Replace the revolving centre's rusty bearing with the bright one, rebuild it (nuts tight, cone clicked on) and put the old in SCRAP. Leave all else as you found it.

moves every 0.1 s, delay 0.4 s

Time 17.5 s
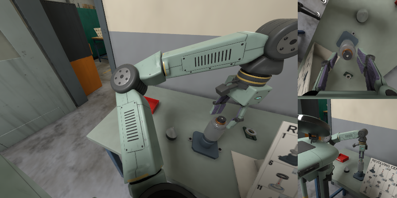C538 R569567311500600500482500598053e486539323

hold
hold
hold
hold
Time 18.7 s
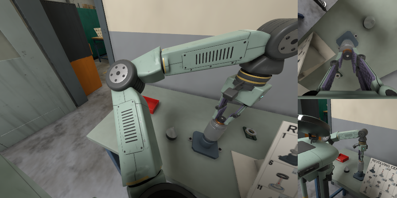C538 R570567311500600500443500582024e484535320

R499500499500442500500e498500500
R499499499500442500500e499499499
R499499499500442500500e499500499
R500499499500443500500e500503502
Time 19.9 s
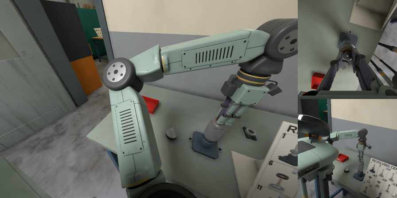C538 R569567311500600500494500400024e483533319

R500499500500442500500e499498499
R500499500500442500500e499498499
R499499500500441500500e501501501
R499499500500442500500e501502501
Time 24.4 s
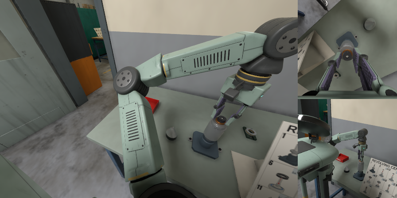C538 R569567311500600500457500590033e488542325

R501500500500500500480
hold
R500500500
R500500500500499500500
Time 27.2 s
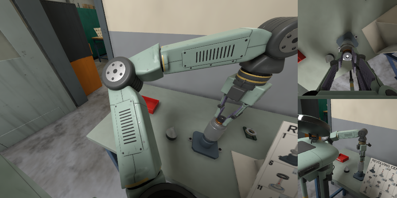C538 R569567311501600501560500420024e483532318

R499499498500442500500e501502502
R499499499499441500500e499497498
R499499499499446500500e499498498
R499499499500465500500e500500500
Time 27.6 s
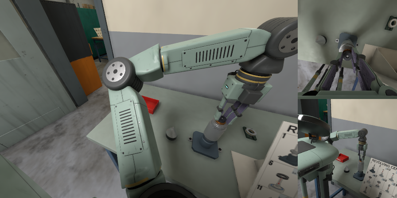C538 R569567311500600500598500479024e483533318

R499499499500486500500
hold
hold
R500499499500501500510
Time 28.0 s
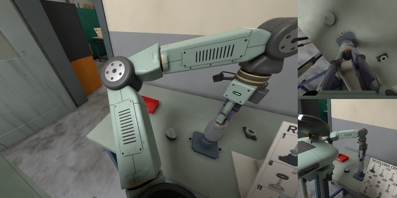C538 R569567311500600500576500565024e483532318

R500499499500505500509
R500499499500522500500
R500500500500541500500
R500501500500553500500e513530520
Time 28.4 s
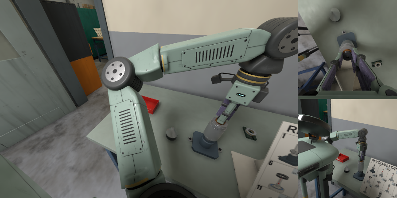C538 R569567311500600500567500574024e483532318

R500501500500554501500e510520513
R500500500500554501500e503506504
R500499500500554500500e501501501
R500500500500554500500e500502501
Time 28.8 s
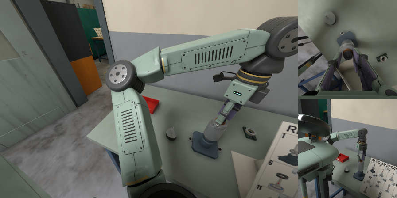C538 R569566311500600500586500551033e485536321

R500501500500554500500e499499499
R500500500500553500500e498497498
R500499500500554500500e499500500
R500500500500555500500e501502501
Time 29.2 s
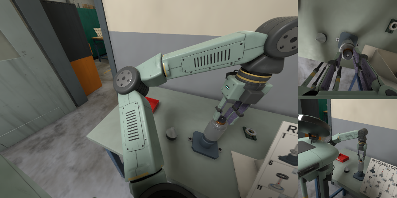C538 R569566311500600500597500477033e487541325

R500501500500554500500e499500500
R500500500500553500500e498498499
R500500500500554500500e499499500
R500500500500554500500e500501500
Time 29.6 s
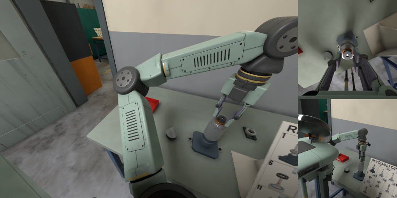C538 R569566311500600500554500416033e487541325

R500500500500555500500e499499499
R500500500500554500500e499498499
R500500500500554500500e500500500
R500500500500555500500e501502501
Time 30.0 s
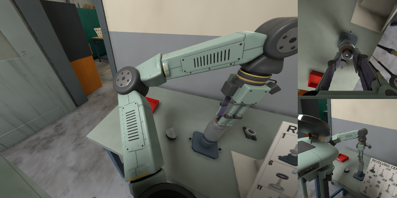C538 R569567311500600500480500402033e487541325

R500500500500555500500e501500500
R500499500500554500500e502502502
R500500500500554500500e502503502
R501500500500553500500e500500500
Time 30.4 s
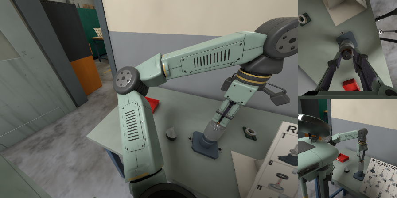C538 R569567311500600500423500436033e487541324

R500500500500554500500e499498499
R500500500500554500500e500500500
R500500500500553500500e501502501
R500500500500553500500e504507504
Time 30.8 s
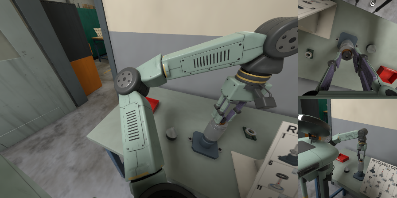C538 R569567311500600500400500509033e488542325

R500500500500550500500e503505503
R500500500500532500500
R500500500
hold
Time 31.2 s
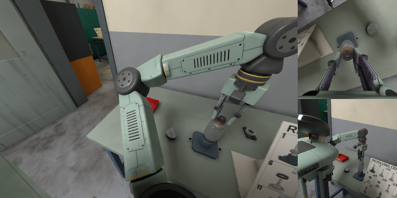C538 R569567311500600500435500576033e488542325

R500500500500500500500
hold
R500500500500500500480
hold
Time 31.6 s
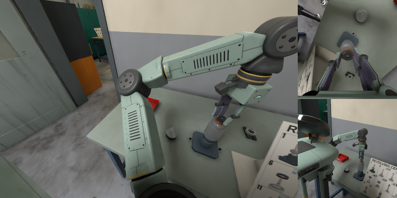C538 R569566311500600500487500599033e489544326

hold
R500500500500499500500
R500500500500495500500
R500500500500477500500e492485491
R500500500500456500500
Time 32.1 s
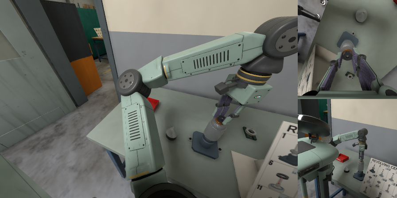C538 R569566311500600500487500599025e489544326

R500500500500444500500
R500500500500442500500e489475482
R500500500500443500500e496489492
R499500501500442500500e499496497
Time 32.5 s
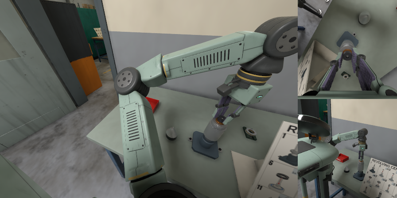C538 R569566311500600500466500594025e488542325

R499500501500442500500e499498499
R499500501500441500500e499499499
R499500501500442500500e501503502
R499500501500442500500e500502501
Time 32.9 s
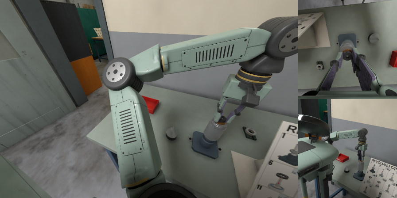C538 R569566311500600500408500539024e483533319

R498500501500443500500e500503502
R498500500500443500500e499500500
R498500500500443500500e498498498
R498500500500442500500e499498498
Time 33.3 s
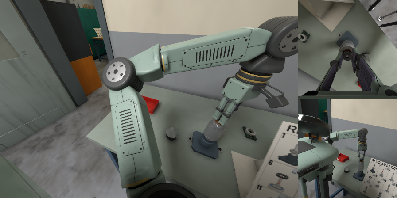C538 R569566311500600500410500457024e483533319

R497500500500442501500e500502501
R497500500499442501500e500502501
R497500499499441501500e499498498
R497500499500441501500e499499499
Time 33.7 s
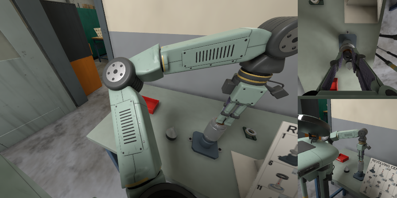C538 R570566311501600500469500405024e483533319

R498500499500443500500e500500500
R498500499499442500500e500501501
R498500498499442500500e500499500
R498500498499443500500e501502502
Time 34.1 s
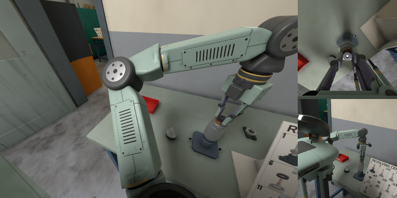C538 R569566311501600500550500413024e483532318

R498500498499442500500e500501500
R499500498499441500500e500502501
R499500498499442500500e500500500
R499500498499446500500e496491493
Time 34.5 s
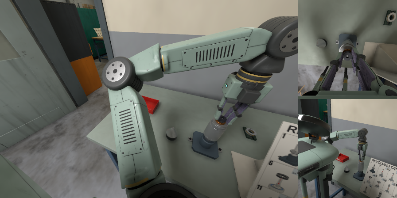C538 R569566311500600501597500477024e483532318

R499500499499465500500
R499500499500486500500
hold
hold
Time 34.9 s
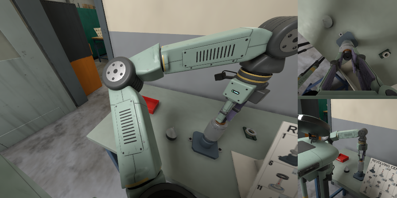C538 R569566311500600501583500556024e483532318

R500500499500501500510
R500500499500505500509
R500500499500524500500
R500500500500544500500e510526520
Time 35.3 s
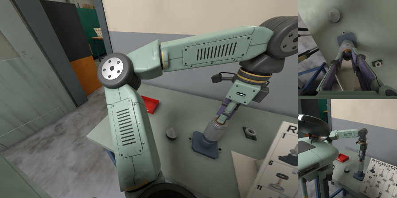C538 R569566311500600500568500573024e482529316

R500500500500555500500
R500500500500557500500
R500500500500557500500e508514509
R500501500500557501500e502502501
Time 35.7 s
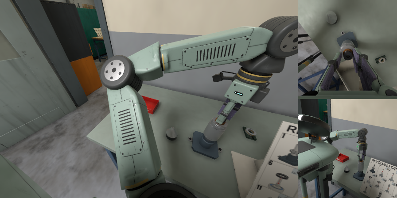C538 R569566311500600501583500556034e483531317

R500500500500558500500e499497498
R500500500500557500500e499499499
R500500500500557500500e501501501
R500500500500558500500e502503502
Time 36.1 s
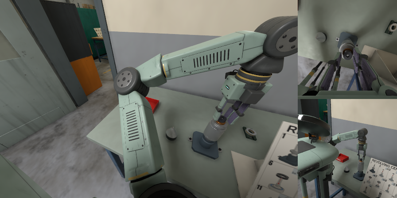C538 R569566311500600500598500478033e487542325

R500500500500558500500e500500500
R500500500500558500500e498497498
R500500500500558500500e498497498
R500500500500557500500e500501501
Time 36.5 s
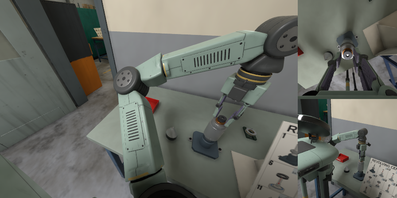C538 R569566311500600500551500414034e487541325

R500500500500557500500e501503502
R500500500500558500500e500501501
R500500500500557500500e500500500
R500500500500558500500e498497498
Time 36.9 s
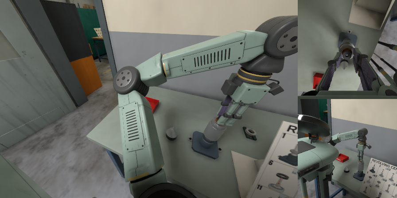C538 R569566311500600500471500404033e487541324

R500500500500557500500e499499499
R500500500500558500500e500501500
R500500500500558500500e501500500
R500500500500557500500e500500500
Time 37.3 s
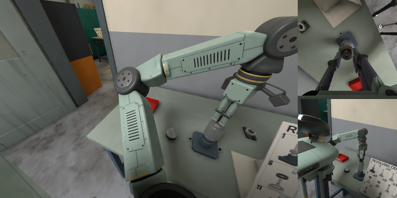C538 R569566311500600500410500456033e488542325

R500500500500557500500e501501501
R500500500500559500500e502503502
R500500500500557500500e501501501
R500500500500554500500e504506504
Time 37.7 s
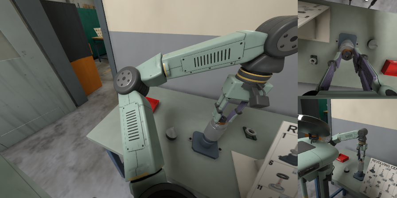C538 R569566311500600500404500527033e487541325

R500500500500535500500
R500500500500514500500
hold
hold
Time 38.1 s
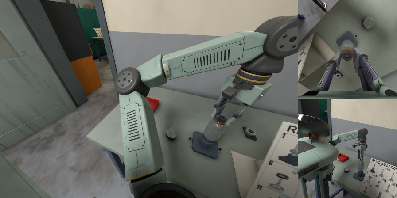C538 R569566311500600500463500593033e488542325

R500500500500499500480
hold
hold
R500500500500496500500
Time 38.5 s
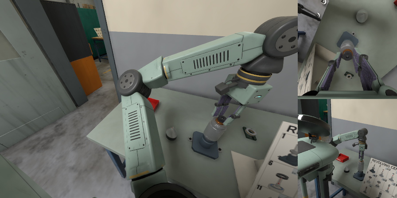C538 R569566311500600500484500599034e489545327

R500500500500477500500
R500500500500456500500e487475484
R500500500500445500500
R500500500500442500500e489476483
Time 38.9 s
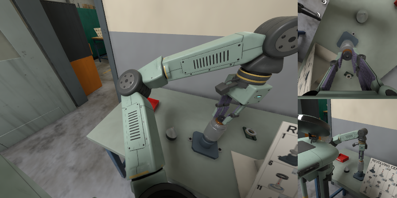C538 R569566311500600500483500599025e489544326

R500500501500442500500e495486490
R500500501500443500500e497493495
R499500501500442500500e499498498
R499500501500441500500e501502501
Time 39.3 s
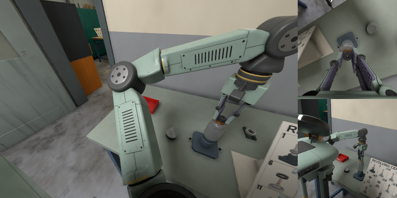C538 R569566311500600500428500570024e485536321

R499500501500443500500e500502501
R498500501500442500500e499499499
R498500501500442500500e499500500
R498500501500442500500e499500500
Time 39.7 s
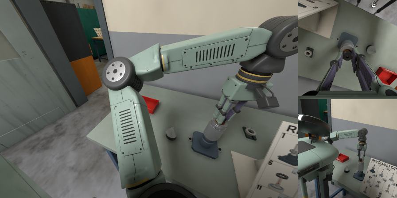C538 R569566311500600500400500495024e483532318

R497500501500442500500e499501500
R497500500500442501500e500503502
R497500500500442501500e500502501
R497500500500443501500e499498498
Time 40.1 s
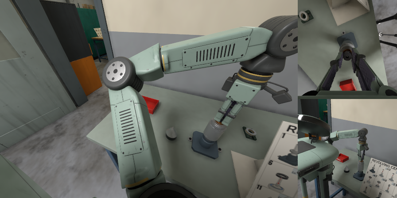C538 R569566311500600500428500430024e483532318

R497500499499441501500e499499499
R497500499499442501500e499500500
R497500499499442501500e500501501
R497500498499443501500e499500500
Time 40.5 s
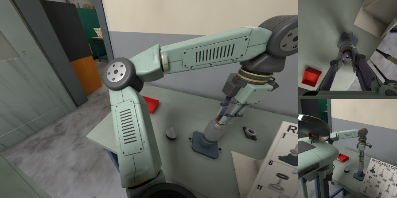C538 R570566311501600500513500401024e483533319

R498500498499442500500e500502501
R498500498499443500500e500500500
R498500498499442500500e500502501
R499500498499442500500e500501501
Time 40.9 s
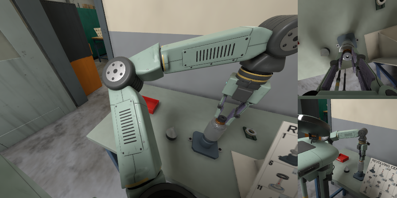C538 R569566312501600501582500443024e483532318

R499500498499443500500e501502501
R499500498499445500500e498493495
R500500498499466500500
R500500498500486500500
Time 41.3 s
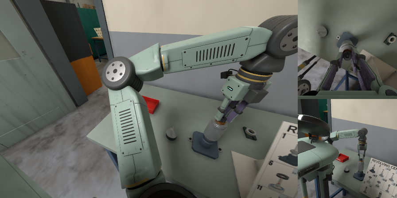C538 R569566312500600501599500512024e483532318

hold
hold
R500500499499501500510
R500500499499505500509
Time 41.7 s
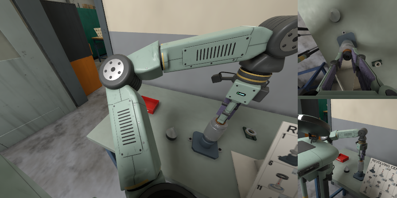C538 R569566312500600500567500575024e482530317

R500500499500523500500
R500500499500541500500e510524518
R500500500500551500500
R500500500500553500500
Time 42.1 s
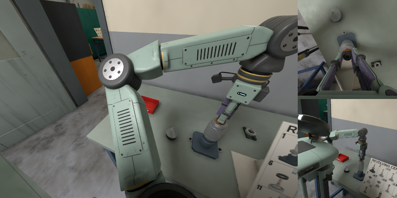C538 R569566311500600500566500575027e482530316

R500500500500555500500e509515510
R500501500500554500500e502503502
R500500500501553500500e499497498
R500500500500553500500e500500500
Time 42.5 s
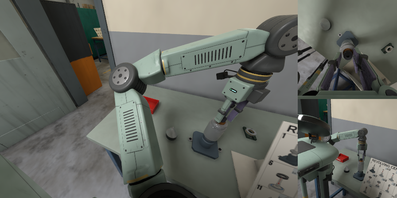C538 R569566311500600500593500536034e485538322

R500500500500554500500e501501501
R500500500500553500500e499499499
R500500500500554500500e499497498
R500500500500553500500e500500500
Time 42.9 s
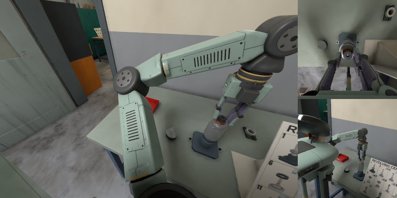C538 R569566311500600500587500451034e487541325

R500500500500554500500e501501501
R500500500500554500500e499499499
R500500500500553500500e499498499
R500500500500554500500e500500500
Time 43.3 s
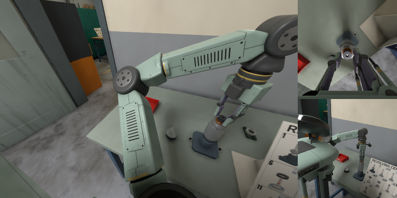C538 R569566311500600500529500404034e487541324

R500500500500554500500e501501501
R500500500500553500500e499499499
R500500500500554500500e499498499
R500500500500554500500e500500500
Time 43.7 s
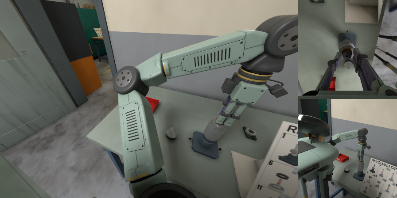C538 R569566311500600500463500407034e487541324

R500500500500554500500e501501501
R500500500500553500500e500499499
R500500500500554500500e499498499
R500500500500555500500e502503502
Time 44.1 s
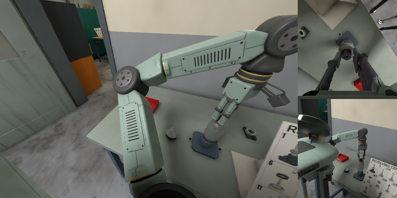C538 R569566311500600500405500469034e487541324

R500500500500553500500e502503502
R500500500500554500500e501501500
R500500500500554500500e503503502
R500500500500550500500
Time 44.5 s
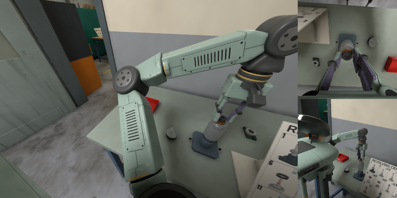C538 R569566311500600500410500543034e487541324

R500500500500532500500
R500500500500513500500
R500500500
hold
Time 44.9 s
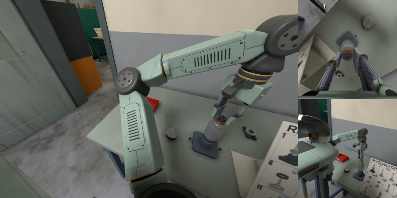C538 R569566311500600500465500594034e488542325

hold
hold
R500500500500499500480
hold
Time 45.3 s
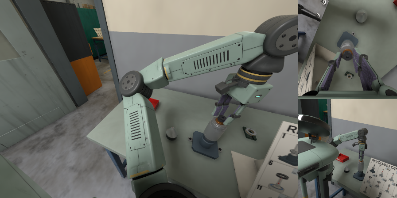C538 R569566311500600500484500599034e490546327

hold
R500500500500496500500
R500499500500479500500
R500499500500460500500e487476486
R500499500500449500500
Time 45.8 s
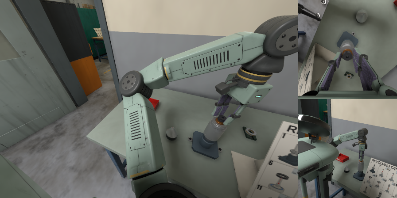C538 R569566311500600500484500599034e490546327

R500499500500447500500
R500499501500448500500e490479484
R499499501500447500500e494487490
R499499501500446500500e497495496
